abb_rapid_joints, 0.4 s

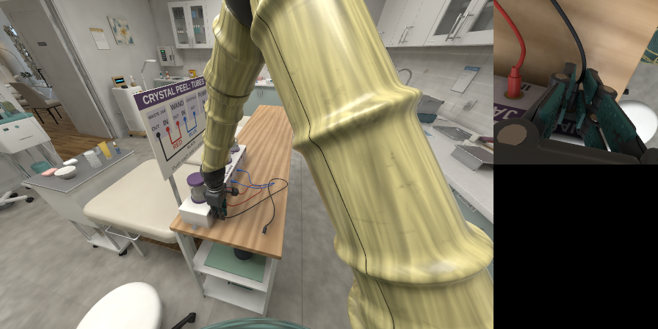R joints 145 -14 20 117 -3 -27 -37, 603 17 52, -1 -1 -100, -90 43 0, 12. Torso joints 607. Base. Camera 137 -18 623, 81 -14 -57, -17 -99 0
MoveAbsJ [145.2,-13.6,20.5,116.7,-3.4,-26.9,-37.0], vmax, fine, tool0;
g_MoveTo 12.2;
Set_torso [606.8];
Set_base [0.0,0.0,0.0];

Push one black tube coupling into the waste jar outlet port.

MoveAbsJ [145.0,-13.6,20.9,116.2,-3.3,-26.7,-37.2], vmax, fine, tool0;
g_MoveTo 0.0;
Set_base [0.1,0.0,0.0];
